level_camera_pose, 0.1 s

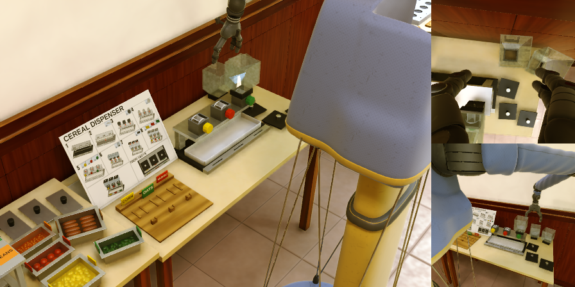R 55 1239 2337, -17 98 13, 62 0 79, 130, tips 0 -77 176, 15 76 178, -15 76 178. Base. Camera 1522, 1 60 80, 100 -1 0
R514810834483598513562500579130t500500500i500500500m500500500 B500500500

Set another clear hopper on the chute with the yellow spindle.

R510819843480597515562500579130
